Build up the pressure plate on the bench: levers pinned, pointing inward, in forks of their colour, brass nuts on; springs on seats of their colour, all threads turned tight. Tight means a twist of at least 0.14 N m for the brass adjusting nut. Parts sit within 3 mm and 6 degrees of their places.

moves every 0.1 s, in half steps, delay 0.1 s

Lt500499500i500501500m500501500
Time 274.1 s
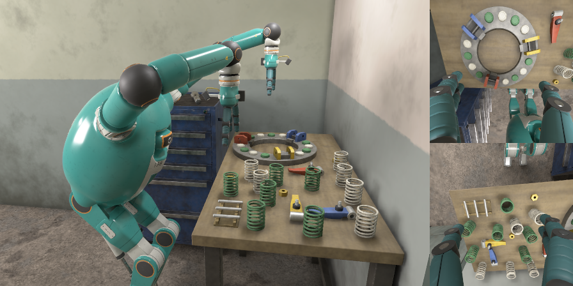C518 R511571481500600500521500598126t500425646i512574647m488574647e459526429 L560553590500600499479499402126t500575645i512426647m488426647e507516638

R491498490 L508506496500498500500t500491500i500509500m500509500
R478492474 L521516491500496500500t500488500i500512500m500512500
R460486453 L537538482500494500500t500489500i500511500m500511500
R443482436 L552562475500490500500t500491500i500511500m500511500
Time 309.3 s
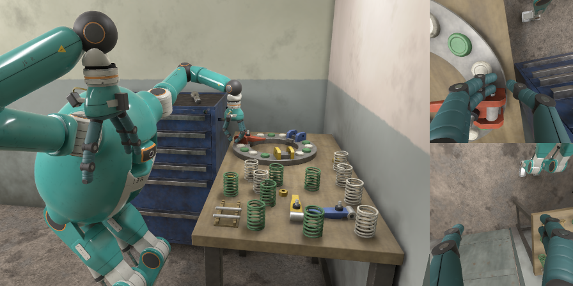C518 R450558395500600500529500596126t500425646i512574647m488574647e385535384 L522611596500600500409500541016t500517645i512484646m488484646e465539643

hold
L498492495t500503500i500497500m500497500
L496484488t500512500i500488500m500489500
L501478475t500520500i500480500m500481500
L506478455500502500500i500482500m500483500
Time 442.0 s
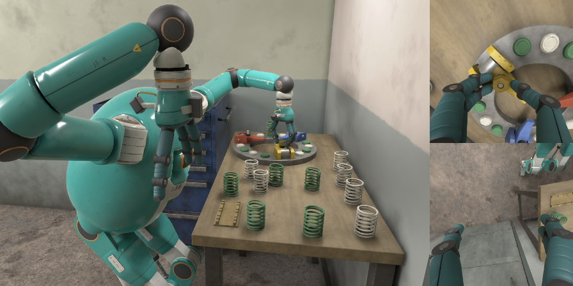C518 R484558378500600500530500595126t500425646i512574647m488574647e419534368 L569603560500600500427501569030t500524645i512476647m488477646e521544618

L502500501500408500500m500499500
L500500500500390500500
L498500499500382500500
L498500499501380498500
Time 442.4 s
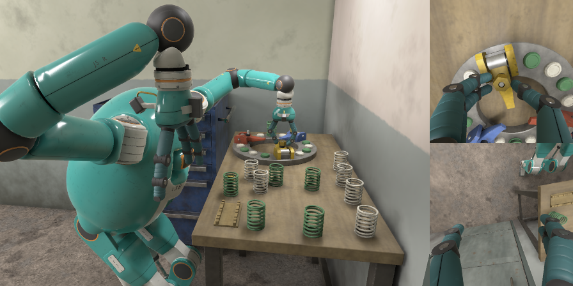C518 R484558378500600500530500595126t500425646i512574647m488574647e419534368 L569603560500600500401500513031t500525645i512476647m488476646e521545618

L499500497499380497500
L499500497498380499500
L499500497498380499500
L501500498500380500500
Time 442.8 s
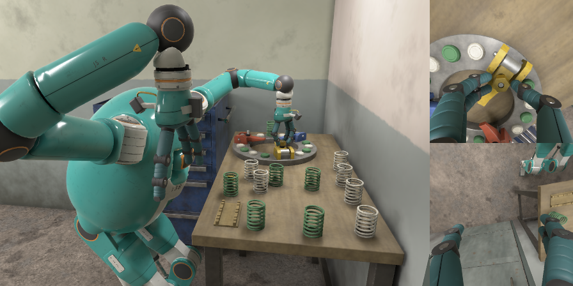C518 R484558378500600500530500595126t500425646i512574647m488574647e419534368 L569603560501600500428500431032t500525645i512476647m488476646e521545618

L501500498500380500500e501494498
L501500498498380499500
L501498498498380499500
L500502500500380500500
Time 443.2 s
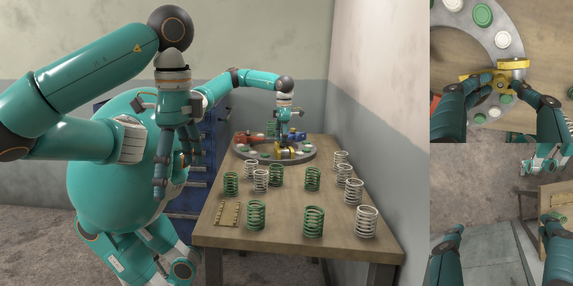C518 R484558378500600500530500595126t500425646i512574647m488574647e419534368 L569602560501600500509500400032t500525645i512476647m488476646e522544618

L503500499500380500500
L503500499500380500500
L502500501498380499500
L502500501498384499500
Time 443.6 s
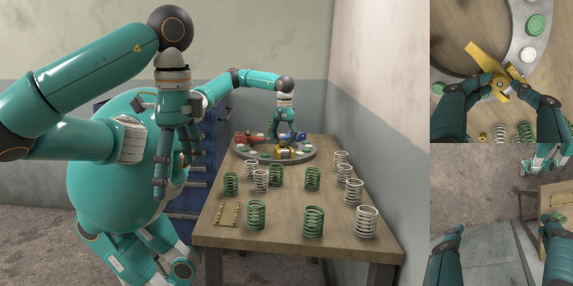C518 R484558378500600500530500595126t500425646i512574647m488574647e419534368 L570603559501600500583500444032t500525645i512476647m488476646e522545617

L502500501500400500500
L502500501500420500500
L502500501500454500500
L500500500500484500500
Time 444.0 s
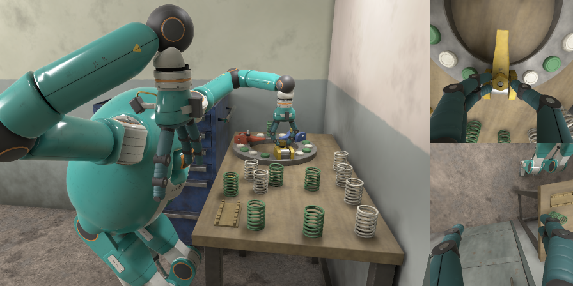C518 R484558378500600500530500595126t500425646i512574647m488574647e419534368 L570603559501600500599499515032t500525645i512476647m488476646e522545617

hold
hold
Lt500496500i500505500m500503500
Lt500495500i500506500m500510500
Lt500495500
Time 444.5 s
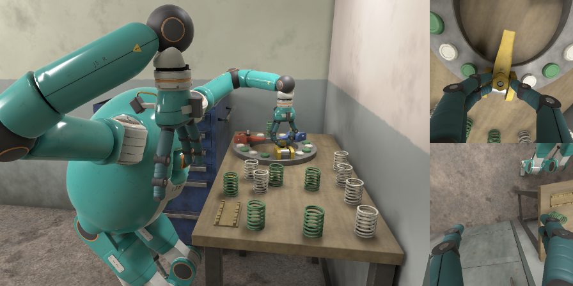C518 R484558378500600500530500595126t500425646i512574647m488574647e419534368 L570603559501600500597499522031t500524645i512476647m488476646e522545617

Lt500495500i500501499m500504500
Lt500495500i500500499m500503500
Lt500494498i500507498m500504499
Lt500482492i500518494m500515494
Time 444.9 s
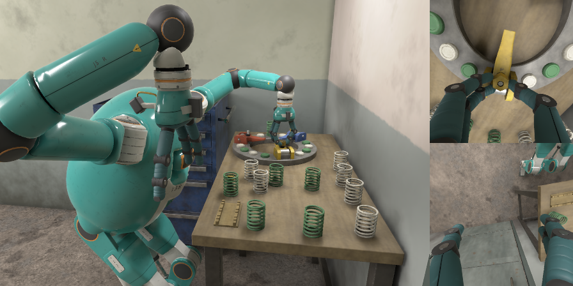C518 R484558378500600500530500595126t500425646i512574647m488574647e419534368 L570603559501600500597499522021t500519646i512478647m488483647e522545617

Lt500472484i500527489m500524489
L499500502500504500500t500469482i500529487m500524488
L499500502500522500500t500469482i500529487m500521490
L499500502500546500500
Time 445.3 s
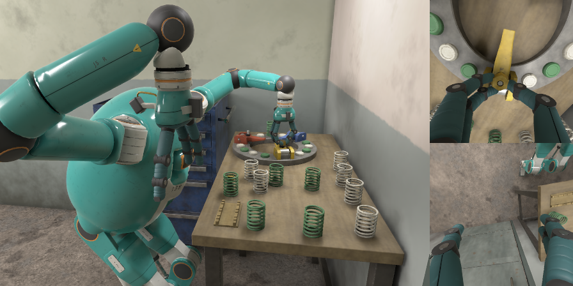C518 R484558378500600500530500595126t500425646i512574647m488574647e419534368 L570603559501600500598500519015t500516644i512481646m488489645e522545617

L499500502500578500500t500470483
L497500501500604500500
L497500501501616498500
L499500502501620498500e496492500
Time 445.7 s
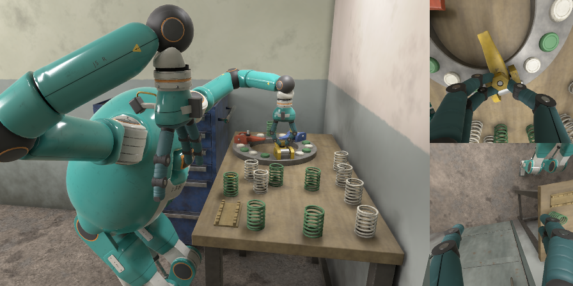C518 R484558378500600500530500595126t500425646i512574647m488574647e419534368 L569603559500600499591500458014t500516644i512481646m488489645e522545618

L499500502502620501500
L499500502502620501500
L497500501500620500500
L497500501500620500500
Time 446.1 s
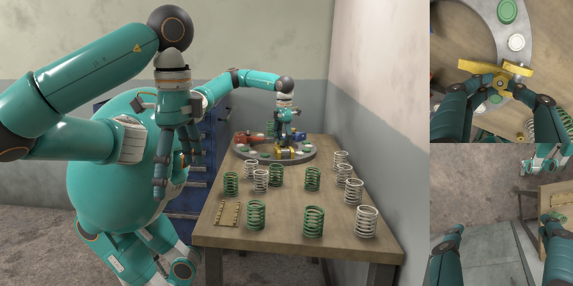C518 R484558378500600500530500595126t500425646i512574647m488574647e419534368 L569603560500600500524500403014t500516644i512481646m488489645e522545617

L497500501500620500500
L499500502500620500500
L499500502500620500500
L500500500500616500500
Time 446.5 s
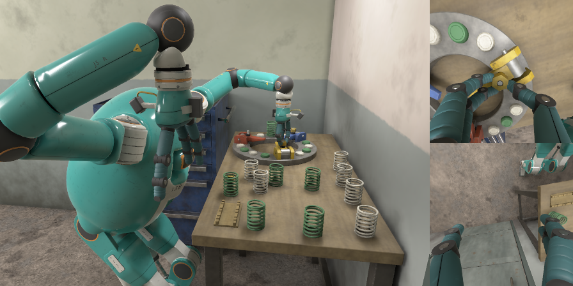C518 R484558379500600500530500595126t500425646i512574647m488574647e419534368 L569603560501600500440501420014t500516644i512480646m488489645e521544618

L500498500500594500500
L499498497500566500500
L500500496499534502500i500530486m500519491
L500500496499512502500
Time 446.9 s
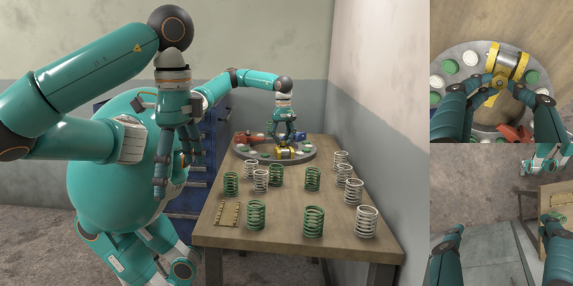C518 R484558379500600500530500595126t500425646i512574647m488574647e419534368 L569603561501600500405501468015t500516644i512479647m488490645e520544618

Li500533485m500517492
L500500494500504500500
hold
L498500493500500500500
L498500493497488501500
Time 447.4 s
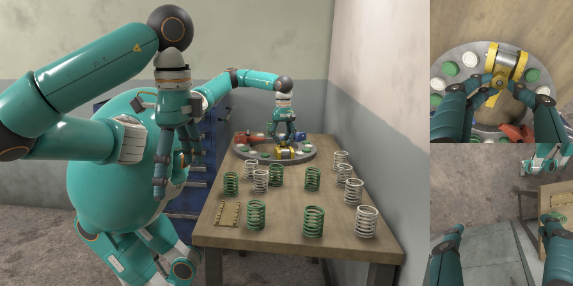C518 R484558379500600500530500595126t500425646i512574647m488574647e419534368 L569603561501600500405501470015t500516644i512479647m488490645e521544618

L498500493497476501500
L498500493500482500500
L498500493500494500500
L500500494
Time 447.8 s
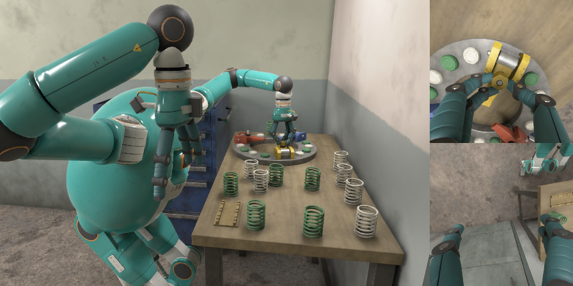C518 R484558379500600500530500595126t500425646i512574647m488574647e419534368 L569603561501600500409501458014t500516644i512479647m488490645e521544618

hold
Lt500477488i500525490m500513494
Lt500492497i500509498m500505498
L500502494t500501500i500499500m500499500
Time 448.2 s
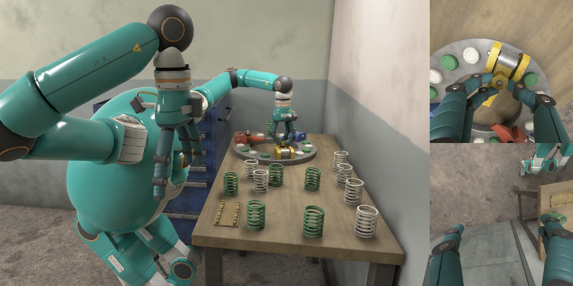C518 R484558379500600500530500595126t500425646i512574647m488574647e419534368 L569603561501600500409501458014t500516644i512479647m488490645e521544618

Lt500502500i500498500m500498500
L502500494t500503500i500497500m500497500
L502496494t500504500i500497500m500496500
L504492495500494500500t500507501i500495500m500488501
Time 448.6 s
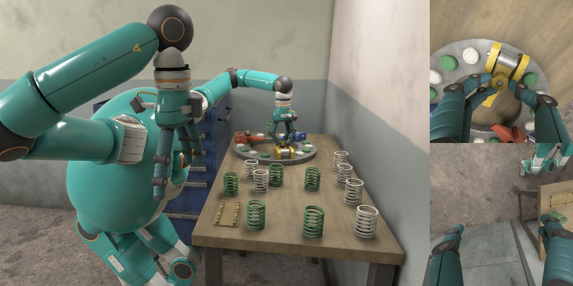C518 R484558379500600500530500595126t500425646i512574647m488574647e419534368 L569603561501600500409501458021t500519645i512476647m488486645e521544618

L509486493500468500500i500498500m500487501e508498495
L517478489498440499500i500500499m500487501
L526476488498420499500m500494500
L533478487500410500500t500501500m500499500
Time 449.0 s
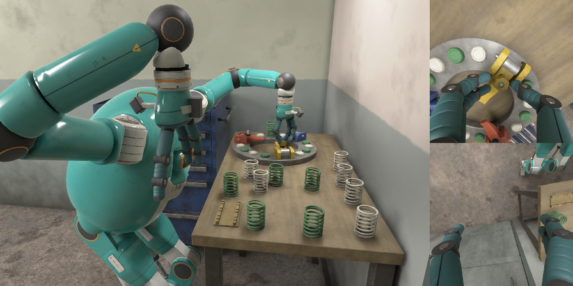C518 R484558378500600500530500595126t500425646i512574647m488574647e419534368 L571600559501600500421501439034t500525645i512473647m488474647e523544617

L536480484500406500500i500501500m500503500
L536486484500408500500
L531496486500418500500
L526506488498434499500e519504484
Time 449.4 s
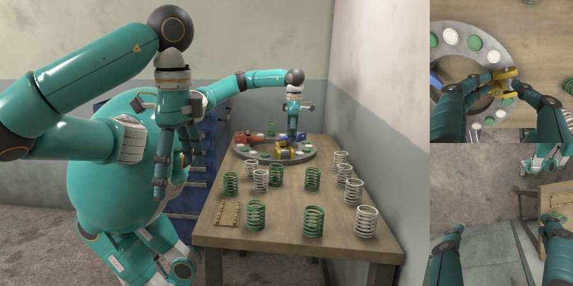C518 R484558378500600500530500595126t500425646i512574647m488574647e419534368 L579596556500600500485500401034t500526645i512475646m488474647e530548612

L515506493500462500500
L505502498500486500500
L500500500
hold
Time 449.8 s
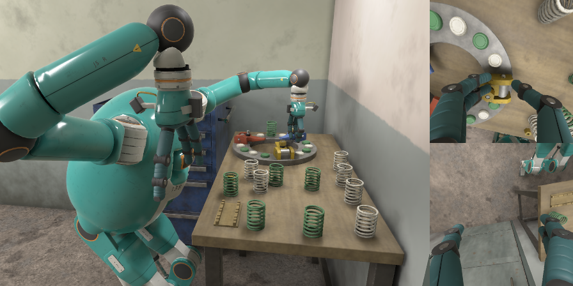C518 R484558378500600500530500595126t500425646i512574647m488574647e419534368 L581596554500600500509500400034t500526645i512475646m488475647e533549610

L501500498t500496500i500504500m500504500
L507506492t500495500m500505500
L516514487i500504500m500505500
L520524482t500495500i500504500m500505500
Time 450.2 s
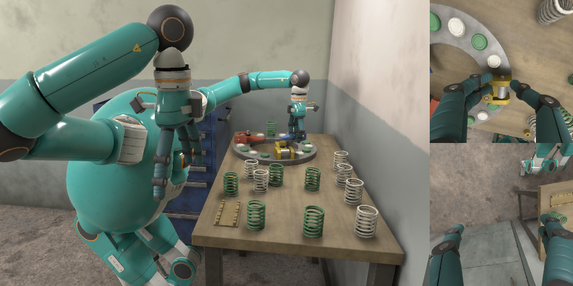C518 R484558378500600500530500595126t500425646i512574647m488574647e419534368 L582597553500600500509500400027t500522645i512478646m488478647e533549610

L522530481t500495500i500504500m500505500
L516530485i500504500
L507524492t500496499m500503499
Lt500489495i500509497m500509497
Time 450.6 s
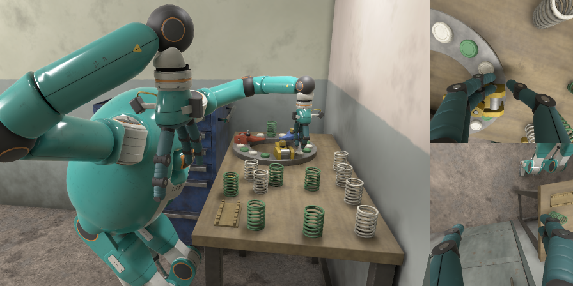C518 R484558378500600500530500595126t500425646i512574647m488574647e419534368 L586603550500600500509500400018t500518645i512482646m488483647e537553606

L500504500t500501500i500501500m500501500
Lt500503501m500499501
L500500500
L500500500
